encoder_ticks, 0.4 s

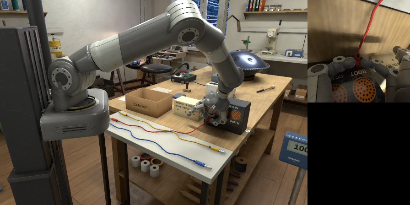R joints 25 62 45 86 -35 55 -131, 655 162 48, -9 40 -91, -66 66 35, 10, tips 0 -20 158, 30 94 176, 0 14 160, -30 94 177. Torso joints 830. Base. Camera 171 -726 522, 20 91 -36, 98 -22 0
2328,2752,2560,3030,1652,2678,560,10,0,-20,158,30,94,176,0,14,160,-30,94,177,830,0,0,2048

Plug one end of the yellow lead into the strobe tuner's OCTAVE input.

2355,2623,2517,3167,1726,2575,818,20,0,-23,158,30,113,166,0,21,160,-30,117,163,830,0,0,2048
